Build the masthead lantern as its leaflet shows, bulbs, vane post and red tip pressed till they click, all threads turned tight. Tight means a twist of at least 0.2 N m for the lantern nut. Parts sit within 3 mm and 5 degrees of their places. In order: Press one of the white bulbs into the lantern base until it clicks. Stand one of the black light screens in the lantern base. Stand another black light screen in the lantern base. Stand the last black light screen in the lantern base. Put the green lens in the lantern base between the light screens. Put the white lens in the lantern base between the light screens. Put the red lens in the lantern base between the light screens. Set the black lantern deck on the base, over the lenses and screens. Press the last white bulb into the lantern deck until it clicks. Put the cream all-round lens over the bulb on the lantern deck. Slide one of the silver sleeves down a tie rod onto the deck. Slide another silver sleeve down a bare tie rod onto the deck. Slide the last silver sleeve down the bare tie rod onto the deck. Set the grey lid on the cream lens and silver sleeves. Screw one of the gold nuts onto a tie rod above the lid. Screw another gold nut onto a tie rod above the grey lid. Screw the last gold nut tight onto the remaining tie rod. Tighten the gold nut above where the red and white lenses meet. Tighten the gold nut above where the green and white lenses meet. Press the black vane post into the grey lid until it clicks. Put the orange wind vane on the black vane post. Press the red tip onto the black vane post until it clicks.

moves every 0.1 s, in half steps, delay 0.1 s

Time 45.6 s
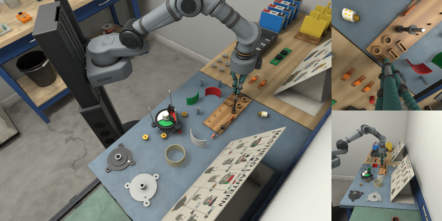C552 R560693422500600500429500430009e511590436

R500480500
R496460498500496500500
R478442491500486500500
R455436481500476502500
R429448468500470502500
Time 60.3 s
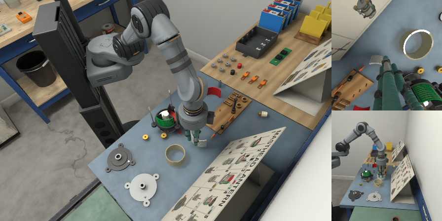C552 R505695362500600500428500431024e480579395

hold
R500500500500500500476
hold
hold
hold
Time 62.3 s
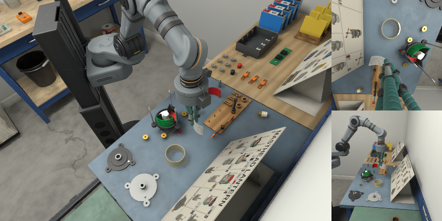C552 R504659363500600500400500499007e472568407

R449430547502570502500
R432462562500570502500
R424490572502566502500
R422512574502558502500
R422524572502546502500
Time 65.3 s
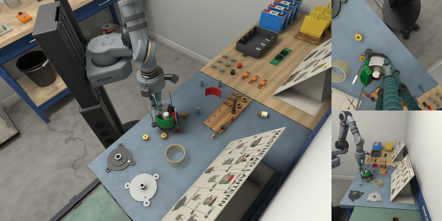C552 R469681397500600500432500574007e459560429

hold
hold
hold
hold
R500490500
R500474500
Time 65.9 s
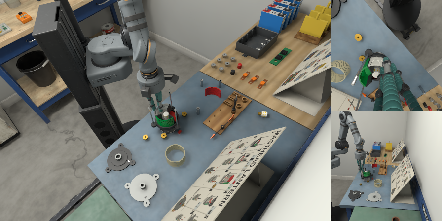C552 R469682397500600500432500574018e459560429

R500454502
R502436502
R512422506500498500511
R530414515
R551426527
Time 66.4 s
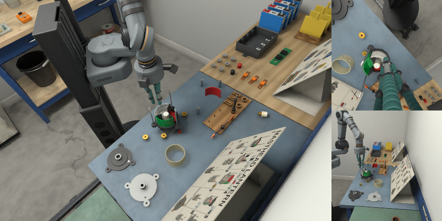C552 R470668397500600500432501573019e456557441

R573448538
R587474544
R595496549502498500500
R595510551
R595518551
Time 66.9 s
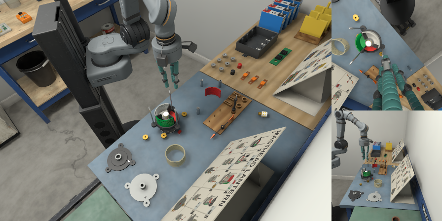C552 R490656407499600500431500573029e459556450

R595522551
R593526549
R591532547
R589540547
R581552542500498498500
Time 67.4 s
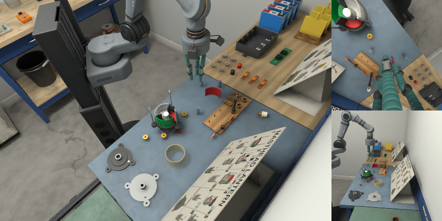C552 R515662419499600500431499573029e473561449

R573566538
R557578530
R539586519
R522574511
R510550504500500496500
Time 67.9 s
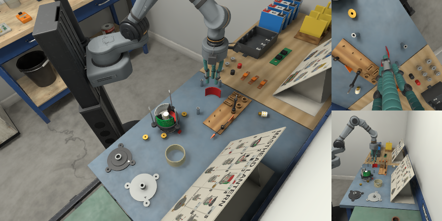C552 R532680428498600500430499572029e491571449

R502528500
R500512500
hold
hold
hold
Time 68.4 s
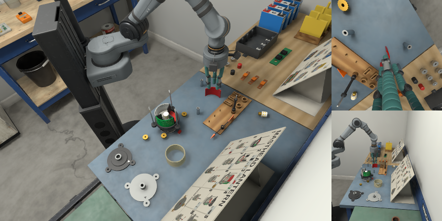C552 R533688428500600500430500572029e494574448

R500516496
R498530494500498500500
R500536498
R502530504
R502516506500500500500
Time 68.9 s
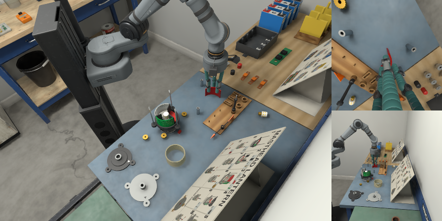C552 R533694428500600500430500571029e496577446

hold
R500500500
R500500500500500500471
hold
hold
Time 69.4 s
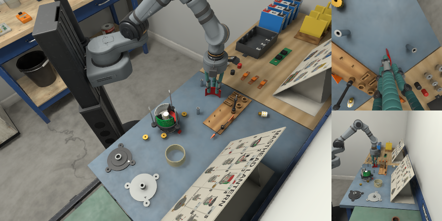C552 R533695428500600500430500571025e498578446

hold
hold
hold
hold
hold
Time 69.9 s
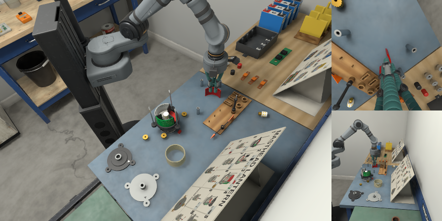C552 R533695428500600500430500571011e498578446

hold
hold
R498476498500508500500
R492450492500516500500
R473428477500524500500
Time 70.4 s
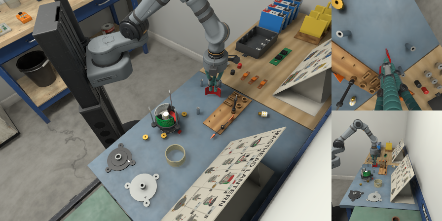C552 R533691428500600500433500574010e497577447

R455422463500534500500
R443424450502538502500
R438428444502538502500
R436432442502538502500
R434434442500538502500
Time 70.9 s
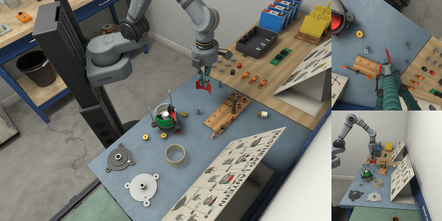C552 R519671417501600500459500591010e481566446

R434432442500538502500
R434434442500538504500
R432436440500540504500
R432444438500540502500
R428472436502538500500
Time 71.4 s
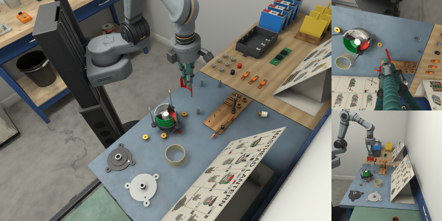C552 R501653402500600500495500600010e467559444

R430506436502538502500
R451550455500538502500
R475580477498536502500
R492572494498524502500
R498548500498514500500
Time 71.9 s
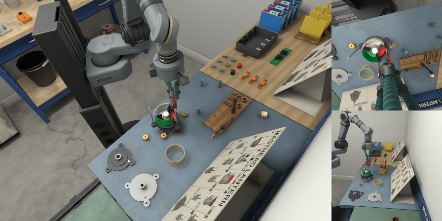C552 R488663390500600501529499596010e464560436

R500524500
hold
R502500502500500500500
hold
R500504500
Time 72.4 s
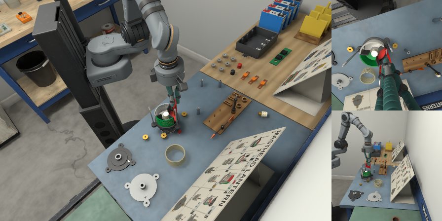C552 R488667391500600500533500595010e465561434

R500520500
R502540500500500502500
R502550502
R500550502
R496536500
